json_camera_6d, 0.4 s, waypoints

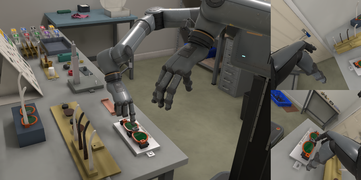R -43 97 1009, -3 87 49, 46 45 -77, 62, tips 17 -7 124, 28 99 125, 6 44 75, -13 40 66. L 103 9 698, -2 89 46, 76 -28 58, 96, tips 17 13 122, 29 -106 123, 6 -107 125, -18 -107 121. Camera 618, 2 -89 -46
{"right": {"position": [-0.043, 0.097, 1.009], "rotation": [0.889, -0.200, 0.412, 0.457, 0.451, -0.767], "gripper": 0.062, "thumb": [0.017, -0.007, 0.124], "index": [0.028, 0.099, 0.125], "middle": [0.006, 0.044, 0.075], "ring": [-0.013, 0.040, 0.066]}, "left": {"position": [0.103, 0.009, 0.698], "rotation": [-0.645, -0.361, 0.673, 0.764, -0.283, 0.580], "gripper": 0.096, "thumb": [0.017, 0.013, 0.122], "index": [0.029, -0.106, 0.123], "middle": [0.006, -0.107, 0.125], "ring": [-0.018, -0.107, 0.121]}}

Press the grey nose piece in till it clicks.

{"right": {"position": [-0.045, 0.113, 1.019], "rotation": [0.885, -0.204, 0.418, 0.464, 0.449, -0.763], "gripper": 0.061, "thumb": [0.017, -0.007, 0.124], "index": [0.028, 0.099, 0.125], "middle": [0.006, 0.044, 0.074], "ring": [-0.013, 0.040, 0.066]}, "left": {"position": [0.103, 0.009, 0.698], "rotation": [-0.646, -0.361, 0.672, 0.763, -0.284, 0.581], "gripper": 0.096, "thumb": [0.017, 0.013, 0.122], "index": [0.029, -0.106, 0.123], "middle": [0.006, -0.107, 0.125], "ring": [-0.018, -0.107, 0.121]}}
